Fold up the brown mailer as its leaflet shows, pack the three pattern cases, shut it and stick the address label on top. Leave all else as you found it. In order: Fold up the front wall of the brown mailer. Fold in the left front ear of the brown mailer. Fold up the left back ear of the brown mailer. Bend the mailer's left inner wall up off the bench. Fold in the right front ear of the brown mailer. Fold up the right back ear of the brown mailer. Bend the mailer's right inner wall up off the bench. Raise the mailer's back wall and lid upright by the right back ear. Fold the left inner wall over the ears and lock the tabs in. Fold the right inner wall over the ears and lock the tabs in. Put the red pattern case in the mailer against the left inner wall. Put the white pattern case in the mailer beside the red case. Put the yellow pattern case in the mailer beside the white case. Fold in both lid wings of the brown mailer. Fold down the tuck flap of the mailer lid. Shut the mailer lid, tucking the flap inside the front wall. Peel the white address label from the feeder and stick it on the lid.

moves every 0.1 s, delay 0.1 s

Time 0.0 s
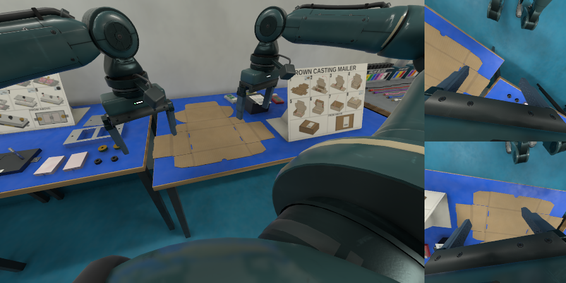C541 R529561349500600500419500442110e593510309 L458563315500600500419500442110e408518259 E465541

hold
R500498500 L500498500
R500493500e500493500 L500493500e500493500
R500485500e500485500 L500485500e500484500
R500478500e500478500 L500478500e500478500
R500474500e499476499 L500473500e501476500
R500474500e499477499 L500474500e501477500
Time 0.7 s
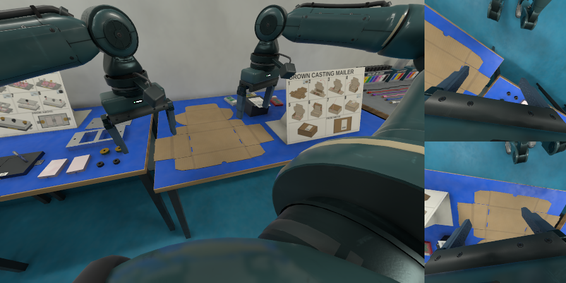C541 R529560349500600500419500442110e593510309 L458563315500600500419500442110e409517259 E465541

R500478500e500479500 L500479500e500479500
R500479500e500479500 L500480500e500479500
R500480500e500479500 L500480500e500480500
R500480500e500480500 L500479500e500480500
R500480500e500480500 L500480500e500480500
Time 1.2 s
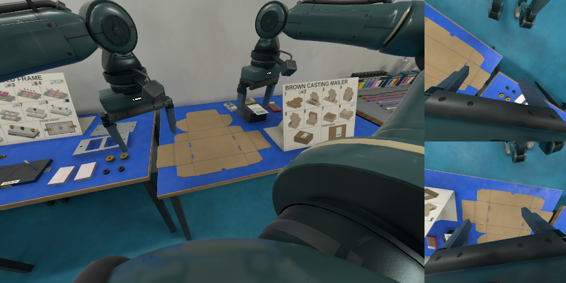C541 R529559349500600500419500442110e593509309 L458561314500600500419500442110e409517259 E465541

R500480500e500480500 L500480500e500480500
R500481500e500480500 L500481500e500480500
R500482500e500481501 L500482500e500481500
R500485500e501483501 L500485500e499482501
R500492500e501488501 L500492500e499488501
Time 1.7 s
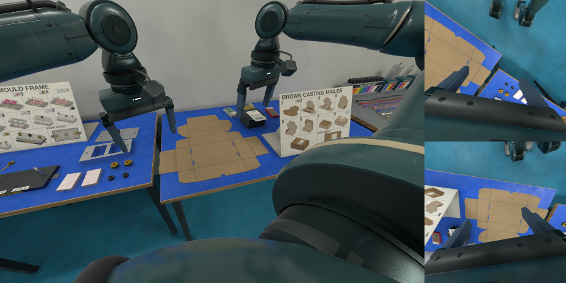C541 R529559349500600500419500442110e593510309 L458562314500600500419500442110e409517259 E465541

hold
hold
hold
hold
hold
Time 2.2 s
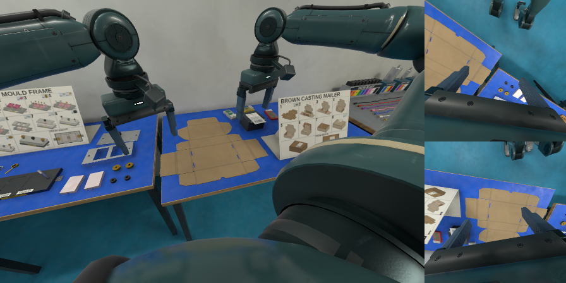C541 R529561349500600500419500442110e593510309 L458564314500600500419500442110e408518259 E465541

hold
R501500500
R503501501500500501500
R504503501499499502500e506505497
R505505501499499503500e507506496
R506506501499499503500e508507495
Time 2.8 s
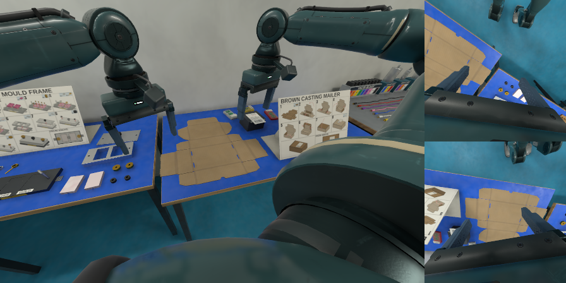C541 R530562349499600500419499441110e595512309 L458563314500600500419500442110e408518259 E465541

R507507501499498504500e509510495
R507509501499497505500e510513495
R506511500499496506500e511515495
R504513500499495506500e511517496
R502514499498495507500e509519498
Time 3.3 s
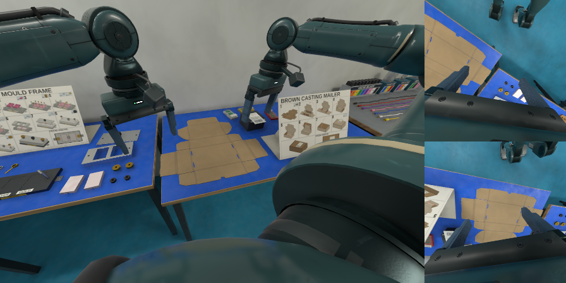C541 R534566349490600498422491438110e599517306 L458563314500600500419500442110e408518259 E465541

R499516499498493508500e508522499
R496518498498492508500e507523500
R492519497498490508500e505524502
R487519496499489509500e503526504
R483518495500487510500e501525505
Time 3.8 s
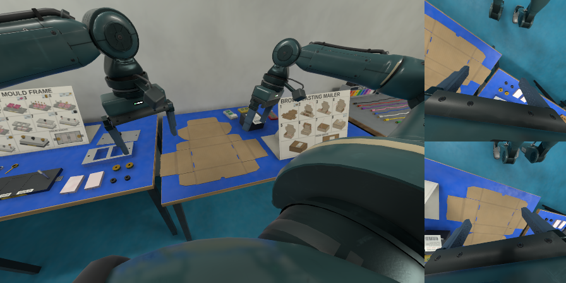C541 R533575349477597492433478429110e603529306 L458563314500600500419500442110e408518259 E465541

R479517494500486509500e498523508
R475517493500484509500e494522512
R471516492501483508500
R469514490502482508500e489520515
R467511489503481508500e486515516 Le501498500
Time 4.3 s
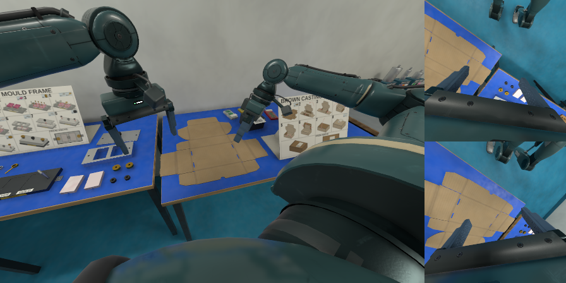C541 R521583345465592484459469414110e601541311 L458563314500600500419500442110e408518259 E465541

R467509489504480507500e484511518
R465507488505478506500e481507520 Le501499500
R466507487505478505500e480501521
R471505488506480504500e482499517
R474503489507480503500e481497517
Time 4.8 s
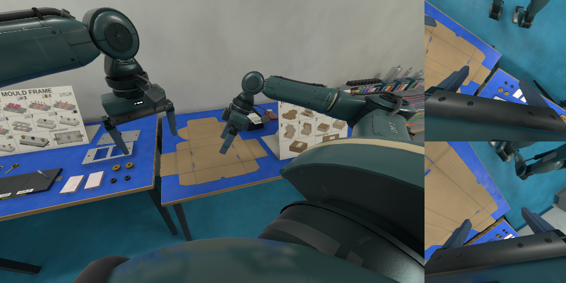C541 R504589339461589476496473404110e593547320 L459563314500600500419500442110e409517258 E465541

R477503490507481502500e481493516
R480502491508482501500e482490515
R483502492508483500500e482487512 Le500500500
R486502493508484499500e484486510
R489501496507486499500e486484508
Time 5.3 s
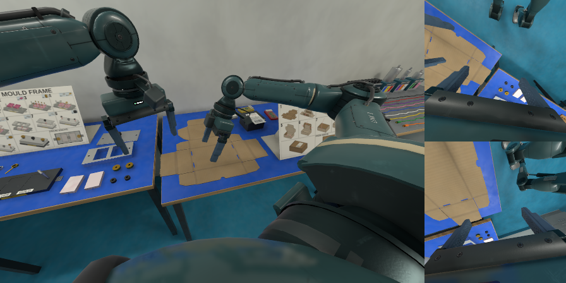C541 R492590334467591476530486406110e583543328 L458563314500600500419500442110e409517259 E465541

R492501497507487498500e486483507
R495500499507489498500e488484505
R496500499506490498500e490487504
R498501500505491498500e491489503
R499501501505493498500
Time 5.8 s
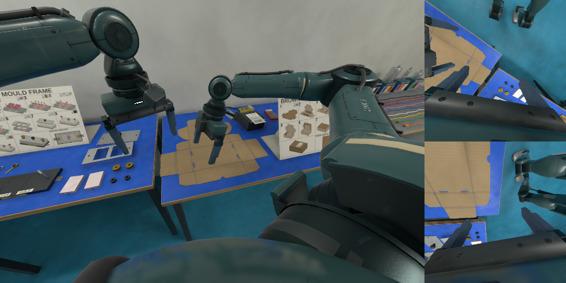C541 R488591333475595481550496414110e576535332 L458563314500600500419500442110e409517259 E465541

R499500501504495499500e494491501
R500499501503496499500
hold
R500500500501499499500
hold
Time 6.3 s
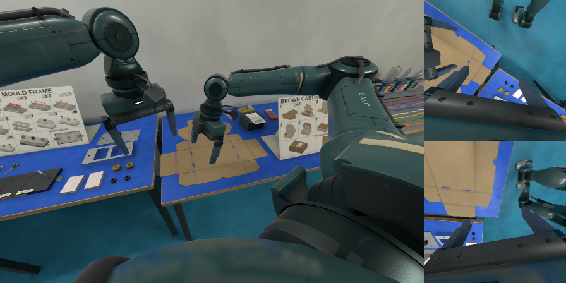C541 R488591333479597485558500418110e574531332 L458563314500600500419500442110e409517259 E465541

R500500500500500500500
hold
hold
B501499498
B504494493
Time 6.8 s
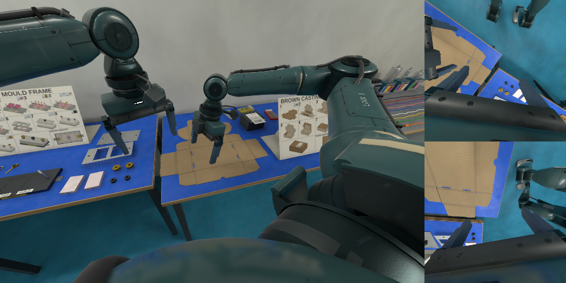C541 R488591333479597485558500419110e573531332 L458563314500600500419500442110e409517258 E465541

B508488485
B512482477
B515476470
B518471465
B520467460
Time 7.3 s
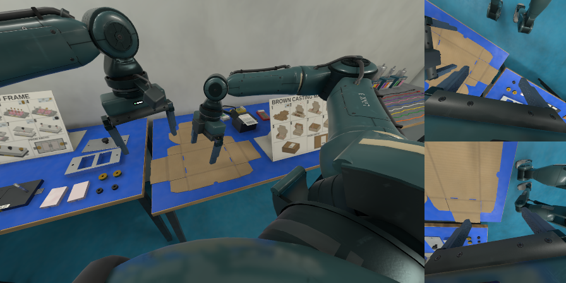C541 R488591333479597485558500418110e574531332 L459563315500600500419500442110e409517259 E465541

B522464456
B522462454
B523462453
R500500500 B522463454
B522465456
